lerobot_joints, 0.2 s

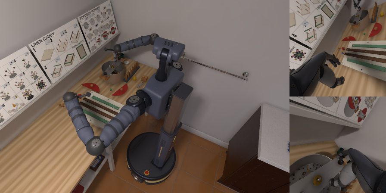R joints 104 29 -115 83 64 -78 107, 672 -220 1041, 9 0 -100, 69 -72 6, 72, tips 15 3 124, 24 90 126, 7 91 126, -10 40 66, -22 39 60. L joints 75 96 -62 116 103 -65 -10, 430 401 1124, 0 0 -100, -87 50 0, 41, tips 16 -19 124, 24 -75 125, 6 -75 125, -10 -41 66, -21 -39 60. Torso joints 742. Base. Camera -334 761 2090, 36 -56 -75, -79 -60 7
{"right_j1.pos": 104.3, "right_j2.pos": 28.9, "right_j3.pos": -115.2, "right_j4.pos": 82.7, "right_j5.pos": 63.5, "right_j6.pos": -78.3, "right_j7.pos": 106.6, "right_grip.pos": 75, "right_thumb_x.pos": 14.7, "right_thumb_y.pos": 3.0, "right_thumb_z.pos": 124.2, "right_index_x.pos": 24.1, "right_index_y.pos": 90.0, "right_index_z.pos": 125.5, "right_middle_x.pos": 6.8, "right_middle_y.pos": 90.8, "right_middle_z.pos": 125.5, "right_ring_x.pos": -10.2, "right_ring_y.pos": 39.8, "right_ring_z.pos": 66.1, "right_little_x.pos": -21.5, "right_little_y.pos": 38.6, "right_little_z.pos": 59.7, "left_j1.pos": 74.8, "left_j2.pos": 96.0, "left_j3.pos": -61.8, "left_j4.pos": 115.6, "left_j5.pos": 103.5, "left_j6.pos": -64.5, "left_j7.pos": -10.2, "left_grip.pos": 42, "left_thumb_x.pos": 15.6, "left_thumb_y.pos": -19.0, "left_thumb_z.pos": 124.3, "left_index_x.pos": 23.5, "left_index_y.pos": -74.6, "left_index_z.pos": 125.5, "left_middle_x.pos": 6.1, "left_middle_y.pos": -74.6, "left_middle_z.pos": 124.8, "left_ring_x.pos": -9.7, "left_ring_y.pos": -40.6, "left_ring_z.pos": 65.6, "left_little_x.pos": -21.4, "left_little_y.pos": -39.3, "left_little_z.pos": 59.7, "t1.pos": 742.4, "forward.pos": 0.0, "left.pos": 0.0, "turn_left.pos": 0.0}

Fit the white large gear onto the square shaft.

{"right_j1.pos": 104.4, "right_j2.pos": 32.4, "right_j3.pos": -116.2, "right_j4.pos": 78.6, "right_j5.pos": 64.8, "right_j6.pos": -77.0, "right_j7.pos": 102.3, "right_grip.pos": 76, "right_thumb_x.pos": 14.8, "right_thumb_y.pos": 3.0, "right_thumb_z.pos": 124.2, "right_index_x.pos": 24.0, "right_index_y.pos": 90.3, "right_index_z.pos": 125.5, "right_middle_x.pos": 6.7, "right_middle_y.pos": 91.1, "right_middle_z.pos": 125.6, "right_ring_x.pos": -10.3, "right_ring_y.pos": 40.6, "right_ring_z.pos": 65.3, "right_little_x.pos": -21.1, "right_little_y.pos": 39.1, "right_little_z.pos": 59.3, "left_j1.pos": 74.9, "left_j2.pos": 96.0, "left_j3.pos": -61.7, "left_j4.pos": 115.6, "left_j5.pos": 103.6, "left_j6.pos": -64.7, "left_j7.pos": -10.3, "left_grip.pos": 42, "left_thumb_x.pos": 15.8, "left_thumb_y.pos": -19.1, "left_thumb_z.pos": 124.3, "left_index_x.pos": 22.8, "left_index_y.pos": -75.2, "left_index_z.pos": 124.8, "left_middle_x.pos": 6.1, "left_middle_y.pos": -74.6, "left_middle_z.pos": 124.8, "left_ring_x.pos": -9.8, "left_ring_y.pos": -40.2, "left_ring_z.pos": 65.0, "left_little_x.pos": -20.8, "left_little_y.pos": -39.4, "left_little_z.pos": 59.2, "t1.pos": 741.4, "forward.pos": 0.0, "left.pos": 0.0, "turn_left.pos": 0.0}
